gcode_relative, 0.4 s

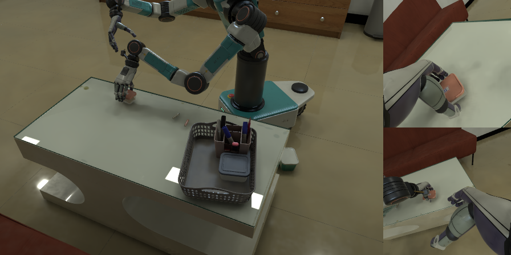R 611 -222 614, -45 62 -64, 89 29 -34, 93, tips 15 -10 122, 21 103 119, 4 105 123, -13 105 119, -28 102 98. L 686 1 464, 0 0 -100, -83 -55 0, 76, tips 15 -2 122, 21 -93 122, 4 -93 123, -12 -94 120, -28 -93 103. Camera 853 1325 1347, -27 -71 -65, -93 37 -2

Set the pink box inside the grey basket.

T2 G91 G1 X0.0 Y0.0 Z0.0 A0.0 B0.0 C0.0 S49.7
T2 M100 (thumb) 0.1 -12.4 0.0
T2 M100 (index) 0.0 14.3 0.3
T2 M100 (middle) 0.0 14.0 0.0
T2 M100 (ring) 0.0 13.6 0.0
T2 M100 (little) -0.1 8.8 3.0
